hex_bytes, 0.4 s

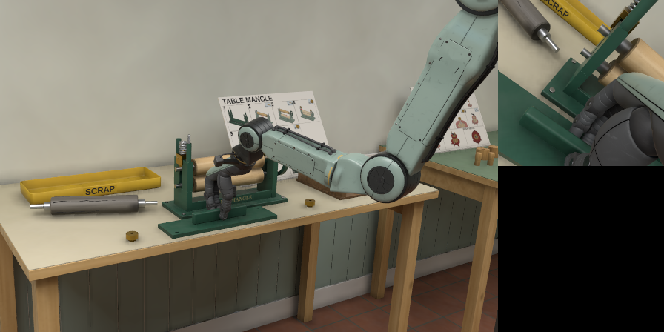R -52 525 1439, 0 100 0, -55 0 83, 13, tips 20 39 149, 30 72 150, 8 71 150, -14 49 80. Base. Camera 558, 1 27 96, 100 -5 0

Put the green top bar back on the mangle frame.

800800800800800800FFF8168F578A7F17827D47FE78B7C18008017CF800800800
